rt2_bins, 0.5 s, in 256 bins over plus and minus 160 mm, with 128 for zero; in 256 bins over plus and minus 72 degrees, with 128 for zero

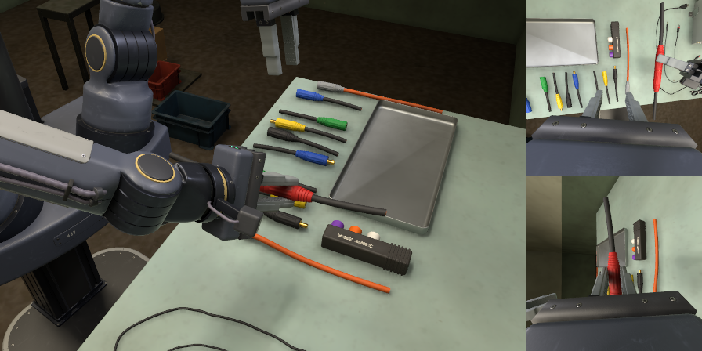R 538 63 196, 30 83 -47, 15 -53 -84, 20. L 437 208 301, 25 -10 -96, 2 -99 11, 42. Camera 776 -342 640, -42 62 -66, 82 57 1

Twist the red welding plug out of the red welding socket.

0 120 129 160 165 133 127 255 127 98 151 125 120 129 158
